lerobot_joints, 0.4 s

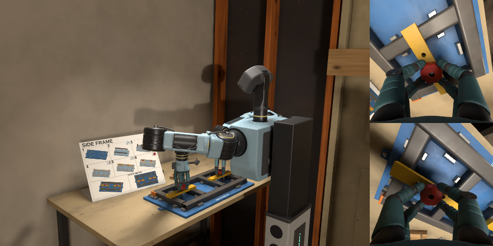R joints 98 46 -107 127 -92 77 136, 358 -124 927, -1 1 -100, -56 83 2, 22, tips 20 -19 129, 19 19 131, -19 17 130, -19 -18 130. L joints 105 56 -115 130 -91 75 -136, 359 179 927, 0 0 -100, -88 47 0, 19, tips 20 17 130, 19 -18 130, -19 -18 131, -19 19 130. Torso joints 705. Base. Camera -682 1265 1531, 67 -71 -19, -73 -69 1
{"right_j1.pos": 98.5, "right_j2.pos": 46.2, "right_j3.pos": -107.3, "right_j4.pos": 127.1, "right_j5.pos": -91.5, "right_j6.pos": 76.9, "right_j7.pos": 136.2, "right_grip.pos": 20, "right_thumb_x.pos": 19.6, "right_thumb_y.pos": -19.4, "right_thumb_z.pos": 129.4, "right_index_x.pos": 18.6, "right_index_y.pos": 18.6, "right_index_z.pos": 130.6, "right_middle_x.pos": -18.6, "right_middle_y.pos": 17.1, "right_middle_z.pos": 130.1, "right_ring_x.pos": -18.6, "right_ring_y.pos": -18.4, "right_ring_z.pos": 130.4, "left_j1.pos": 105.3, "left_j2.pos": 56.2, "left_j3.pos": -115.2, "left_j4.pos": 130.3, "left_j5.pos": -91.4, "left_j6.pos": 75.2, "left_j7.pos": -135.6, "left_grip.pos": 17, "left_thumb_x.pos": 20.1, "left_thumb_y.pos": 17.4, "left_thumb_z.pos": 130.0, "left_index_x.pos": 18.6, "left_index_y.pos": -18.1, "left_index_z.pos": 130.4, "left_middle_x.pos": -18.6, "left_middle_y.pos": -17.7, "left_middle_z.pos": 130.8, "left_ring_x.pos": -18.6, "left_ring_y.pos": 18.6, "left_ring_z.pos": 130.5, "t1.pos": 704.6, "forward.pos": 0.0, "left.pos": 0.0, "turn_left.pos": 0.0}

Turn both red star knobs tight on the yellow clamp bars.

{"right_j1.pos": 97.9, "right_j2.pos": 46.2, "right_j3.pos": -106.7, "right_j4.pos": 126.8, "right_j5.pos": -91.7, "right_j6.pos": 77.5, "right_j7.pos": 165.2, "right_grip.pos": 28, "right_thumb_x.pos": 19.8, "right_thumb_y.pos": -24.5, "right_thumb_z.pos": 129.7, "right_index_x.pos": 18.6, "right_index_y.pos": 23.9, "right_index_z.pos": 130.9, "right_middle_x.pos": -18.6, "right_middle_y.pos": 22.4, "right_middle_z.pos": 130.6, "right_ring_x.pos": -18.6, "right_ring_y.pos": -22.4, "right_ring_z.pos": 130.4, "left_j1.pos": 105.8, "left_j2.pos": 56.2, "left_j3.pos": -115.7, "left_j4.pos": 130.2, "left_j5.pos": -91.0, "left_j6.pos": 75.0, "left_j7.pos": -165.2, "left_grip.pos": 27, "left_thumb_x.pos": 19.6, "left_thumb_y.pos": 24.2, "left_thumb_z.pos": 130.2, "left_index_x.pos": 18.6, "left_index_y.pos": -25.2, "left_index_z.pos": 130.7, "left_middle_x.pos": -18.6, "left_middle_y.pos": -25.2, "left_middle_z.pos": 131.1, "left_ring_x.pos": -18.6, "left_ring_y.pos": 25.2, "left_ring_z.pos": 130.8, "t1.pos": 705.2, "forward.pos": 0.0, "left.pos": -0.1, "turn_left.pos": 0.0}
